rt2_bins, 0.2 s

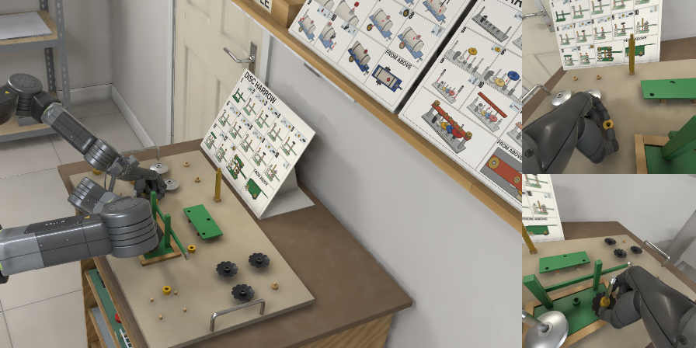R 482 -56 69, 30 30 -90, 71 -71 0, 15, tips 15 26 124, 15 68 126, 6 44 73, -10 40 66, -21 39 60. L 571 140 18, 18 -38 -91, -90 -43 0, 7, tips 17 -31 106, 19 -61 108, 6 -44 66, -9 -41 59, -21 -40 54. Base. Camera 64 -1255 1157, 43 70 -56, 88 -46 9

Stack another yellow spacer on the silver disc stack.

0 127 128 134 128 128 128 217 128 128 128 128 128 128 128 127 128 128 128 128 128 128 128 128 128 135 128 128 128 244 128 128 128 128 128 128 128 128 128 128 128 128 128 128 128 128 128 128
